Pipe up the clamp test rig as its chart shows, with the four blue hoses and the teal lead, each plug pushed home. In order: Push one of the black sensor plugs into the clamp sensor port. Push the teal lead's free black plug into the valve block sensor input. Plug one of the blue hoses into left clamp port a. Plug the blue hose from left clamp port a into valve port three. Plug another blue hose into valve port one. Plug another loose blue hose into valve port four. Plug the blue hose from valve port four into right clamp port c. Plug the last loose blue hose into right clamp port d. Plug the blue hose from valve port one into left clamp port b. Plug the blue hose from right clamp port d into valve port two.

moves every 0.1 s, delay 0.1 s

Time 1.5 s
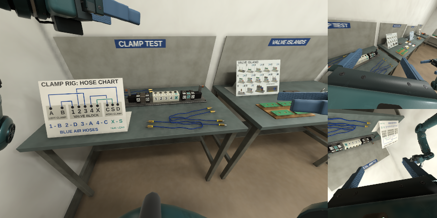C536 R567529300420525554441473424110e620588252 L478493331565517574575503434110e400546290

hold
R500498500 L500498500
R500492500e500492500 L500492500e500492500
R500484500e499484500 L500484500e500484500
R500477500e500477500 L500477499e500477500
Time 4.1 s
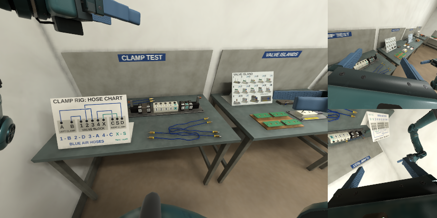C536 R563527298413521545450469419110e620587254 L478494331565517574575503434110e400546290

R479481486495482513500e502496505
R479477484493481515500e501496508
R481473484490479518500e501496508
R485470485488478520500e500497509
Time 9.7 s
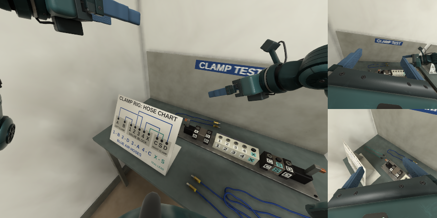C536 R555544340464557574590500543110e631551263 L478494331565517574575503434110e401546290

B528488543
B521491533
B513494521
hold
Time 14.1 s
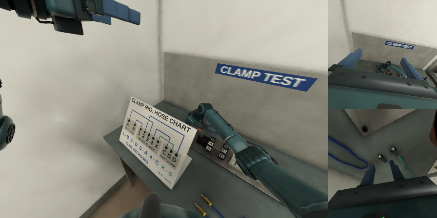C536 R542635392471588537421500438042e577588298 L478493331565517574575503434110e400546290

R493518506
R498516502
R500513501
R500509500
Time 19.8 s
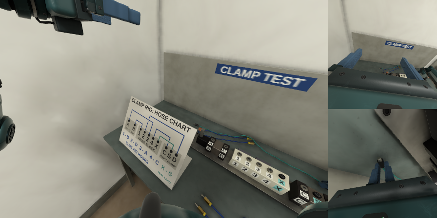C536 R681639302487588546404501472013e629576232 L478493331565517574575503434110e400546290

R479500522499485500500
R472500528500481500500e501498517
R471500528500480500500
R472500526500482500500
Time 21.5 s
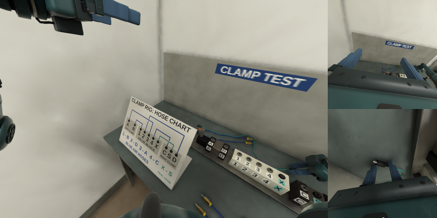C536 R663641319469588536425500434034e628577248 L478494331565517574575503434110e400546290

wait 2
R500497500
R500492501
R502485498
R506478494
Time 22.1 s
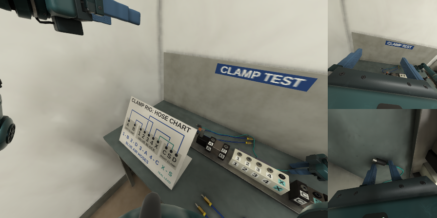C536 R663640320469588536425500434034e628576247 L478494331565517574575503434110e400546290

R510474489
R513474485
R511481486
R506491493
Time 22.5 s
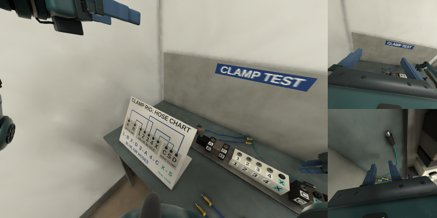C536 R667630315469588536425501434034e631572243 L478494331565517574575503434110e400546290

hold
hold
hold
hold
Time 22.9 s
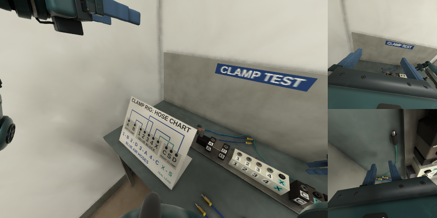C536 R668628314469588536425501434034e632570242 L478494331565517574575503434110e400546290

hold
R500500499
hold
R500501499
hold
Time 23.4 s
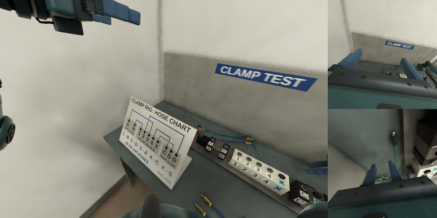C536 R668628313469588536425501434034e632570242 L478494331565517574575503434110e400546290

hold
R500492500
R500482500500501500500
R500469501
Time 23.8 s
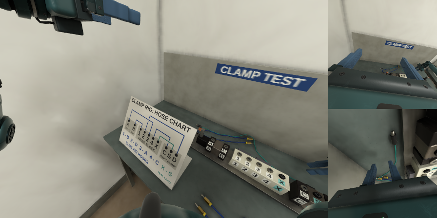C536 R668626313469588536425501434034e632570242 L478494331565517574575503434110e400546290

R500459501
R500454501
R500459500
R500475500
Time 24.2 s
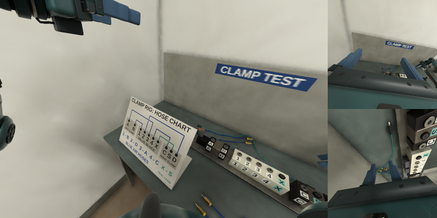C536 R668609313470588536425501434034e633565239 L478494331565517574575503434110e400546290

R500491500
hold
hold
B500501499
B505505489
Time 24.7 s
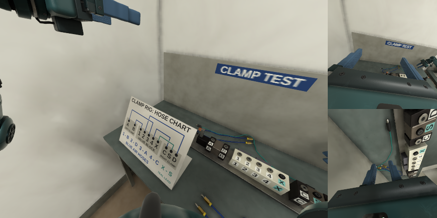C536 R668605313469588536425501434034e634564239 L478494331565517574575503434110e400546290

B515512472
B526520454
R499500502500500500500 B533525442
B535527438
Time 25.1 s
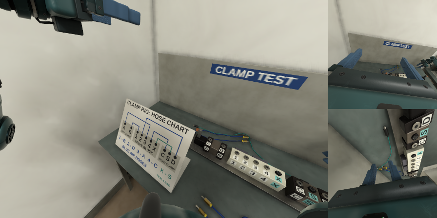C536 R668605313469588536425501434034e634564239 L478493331565517574575503434110e400546290

B532525441
B525520454
B516513471
hold
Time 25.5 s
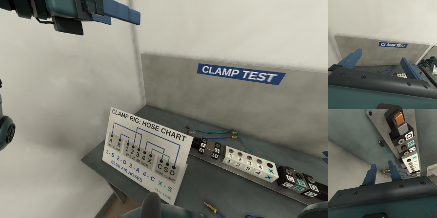C536 R668605313469588536425501434034e634564239 L478494331565517574575503434110e400546290

hold
hold
hold
hold
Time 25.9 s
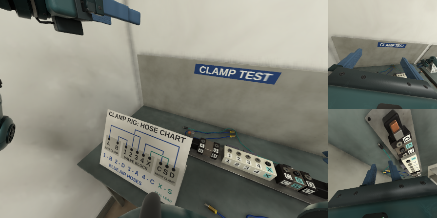C536 R668605313469588536425501434034e634564239 L478493331565517574575503433110e400546290

hold
hold
R497500499500495500500
R492501497500489500500
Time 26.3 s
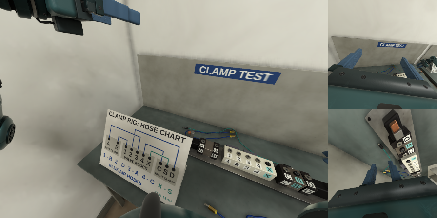C536 R668605313469588536425501434034e634564239 L478494331565517574575503434110e400546290

R485501495500481501500
R479502492500474502500
R475502491501468502500
R473503489501464502500
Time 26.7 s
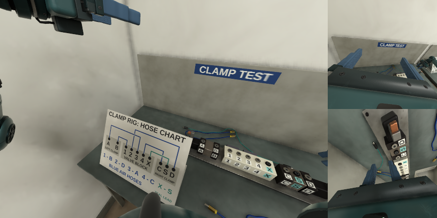C536 R663605311461588527444500417034e634563241 L478494331565517574575503434110e400546290

R473503489500463502500
R474502489499462502500e503486510
R475501492499462502500e504478512
R477501495500463502500e504476515
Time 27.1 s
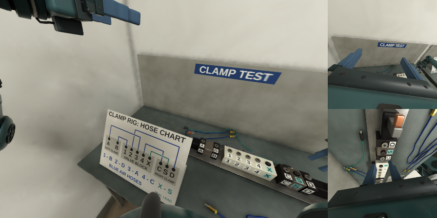C536 R651607307451587504494501400034e635559244 L478494331565517574575503434110e400546290

R484501499500471502500e501482515
R490500501500479502500e499496515
R492500503499483501500e497508515
R492501505499483501500e495514516
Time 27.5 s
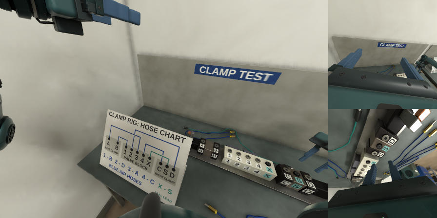C536 R644607306452586482537501407034e636553250 L478494331565517574575503434110e400546290

R492501507499480501500e493516519
R493502509499478501500e493508522
R493502510499477501500e494498522
R496503510500476501500e495492522
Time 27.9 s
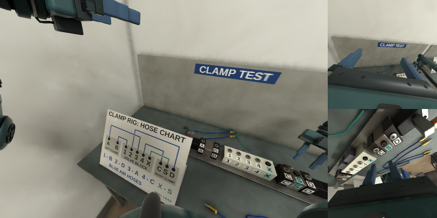C536 R640608309458585468561500421034e633558257 L478493331565517574575503434110e400546290

R500506509500475501500e494494523
R503509509499474500500e492497522
R506513511498470500500e489500527
R510516513498466501500e485507527
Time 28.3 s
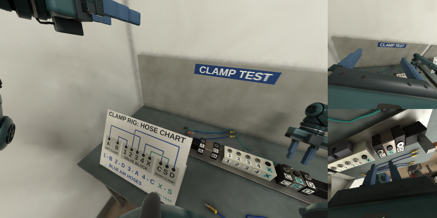C536 R640610313472585455585501448034e630556267 L478494331565517574575503434110e400546290

R513519514498463501500e484511525
R514520514498462500500e487508521
R514520515499462500500e490506515
R514520516499462500500
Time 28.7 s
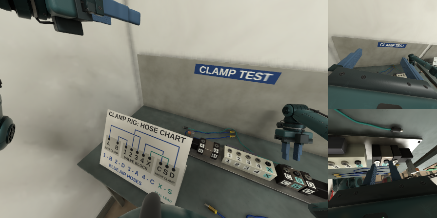C536 R644618318498583445600500497034e624559278 L478493331565517574575503434110e400546290

R514520516498462500500
R513520517498462500500
R512519517499464499500
R511518516499467499500
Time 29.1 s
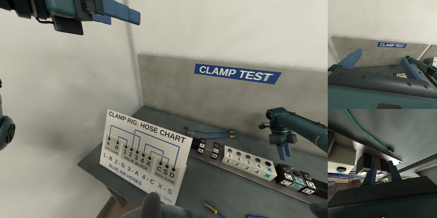C536 R650626325528582451587501549034e621561281 L478493331565517574575503434110e400546290

R507512512499477500500
R503506505500490500500
hold
hold
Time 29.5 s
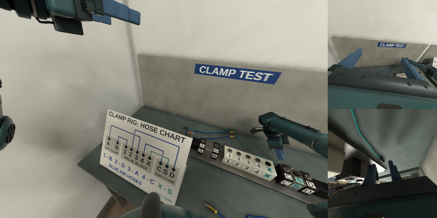C536 R653631330543582462566500575034e621563280 L478493331565517574575503434110e400546290

hold
hold
R500499501
hold
hold
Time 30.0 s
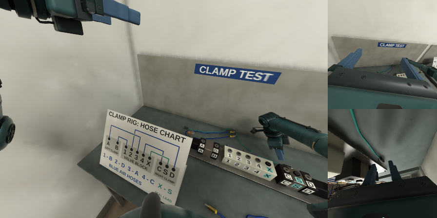C536 R653631330543582462566500575034e622563280 L478493331565517574575503434110e400546290

hold
R505503495
R510506489
R515510482
R516512481
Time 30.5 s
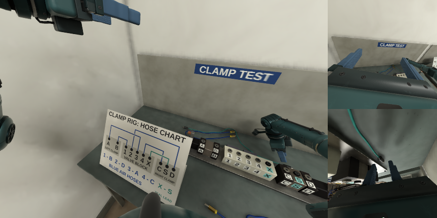C536 R656633327543582462566500575034e623563278 L478493331565517574575503434110e400546290

R512513486
R506512493
R502512498
R500510499
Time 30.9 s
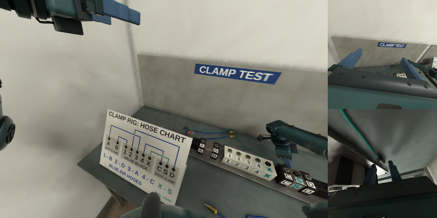C536 R660638322543582462566500575034e624563275 L478493331565517574575503434110e400546290

R500506500
R500504500
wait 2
R500502500
R500500501
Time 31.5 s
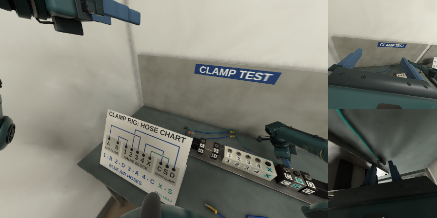C536 R660640322543582462566500575034e624565276 L478494331565517574575503434110e400546290

R502499503
R503499506
R504499508
R503500508
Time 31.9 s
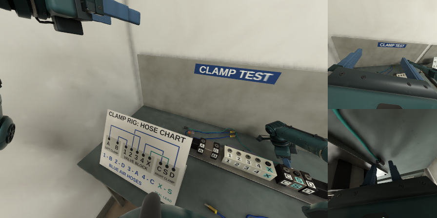C536 R661639323543582462566500575034e623565277 L478493331565517574575503434110e400546290

R502500505
hold
R500504500
R500507500
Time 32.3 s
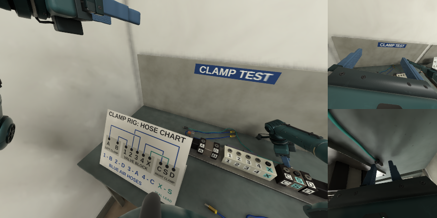C536 R662639325543582462566500575034e621566279 L478493331565517574575503434110e400546290

R500509500
R501508500
R500505500
hold
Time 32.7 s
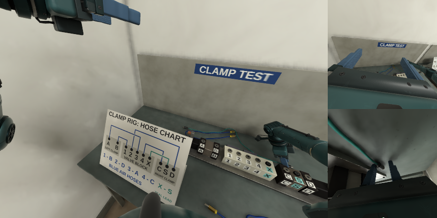C536 R662643325543582462566500575034e620567280 L478493331565517574575503434110e400546290

hold
R500501500
R501500499
R502500498
R503500497
